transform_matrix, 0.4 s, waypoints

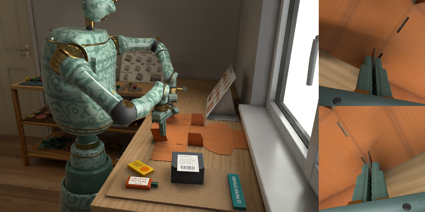R 410 -47 68, 7 7 -99, -31 -95 -9, 3. L 412 236 61, 6 -8 -100, 34 -94 9, 3. Base. Camera 591 -1223 610, -16 93 -32, 99 17 1
right matrix: 0.947 -0.314 0.071 0.410 -0.319 -0.945 0.072 -0.047 0.045 -0.091 -0.995 0.068; gripper: 0.003
left matrix: 0.940 0.337 0.058 0.412 0.341 -0.937 -0.077 0.236 0.028 0.092 -0.995 0.061; gripper: 0.003
base: 0.000 0.000 0.000

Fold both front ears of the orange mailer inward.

right matrix: 0.970 0.164 0.181 0.414 0.167 -0.986 0.002 -0.019 0.179 0.028 -0.983 0.063; gripper: 0.000
left matrix: 0.974 -0.148 0.173 0.417 -0.150 -0.989 0.002 0.208 0.170 -0.028 -0.985 0.061; gripper: 0.000
